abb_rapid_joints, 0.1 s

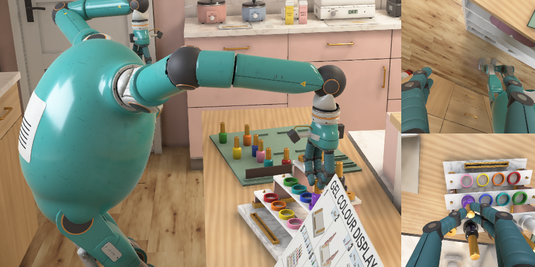R joints 77 122 -75 76 121 -84 -109, 316 -677 167, -2 7 -100, 14 99 6, 5, tips 0 -10 146, 12 11 147, -12 12 146. L joints 121 125 -75 143 -60 96 -44, 265 349 218, 0 0 -100, 0 -100 0, 126, tips 0 75 145, 12 -74 147, -12 -74 147. Torso joints 414. Base. Camera -430 -1718 750, 38 86 -34, 91 -42 -4
T_ROB_R: MoveAbsJ [77.3,122.0,-75.3,75.7,120.7,-84.0,-108.7], vmax, fine, tool0;
T_ROB_R: g_MoveTo 4.8;
T_ROB_R: Set_thumb [0.0,-10.2,145.6];
T_ROB_R: Set_index [11.5,10.9,147.1];
T_ROB_R: Set_middle [-11.5,12.4,146.2];
T_ROB_L: MoveAbsJ [121.1,124.8,-74.7,142.6,-60.3,95.5,-43.9], vmax, fine, tool0;
T_ROB_L: g_MoveTo 126.1;
T_ROB_L: Set_thumb [0.0,75.1,145.4];
T_ROB_L: Set_index [11.5,-74.1,146.5];
T_ROB_L: Set_middle [-11.5,-74.1,146.5];
Set_torso [414.5];
Set_base [0.0,0.0,0.0];

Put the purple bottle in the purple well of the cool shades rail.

T_ROB_R: MoveAbsJ [77.1,121.9,-75.6,75.8,120.9,-83.5,-108.8], vmax, fine, tool0;
T_ROB_R: g_MoveTo 0.0;
T_ROB_R: Set_thumb [0.0,-5.3,143.6];
T_ROB_R: Set_index [11.5,6.4,145.5];
T_ROB_R: Set_middle [-11.5,9.0,144.7];
Set_base [0.1,0.2,0.0];
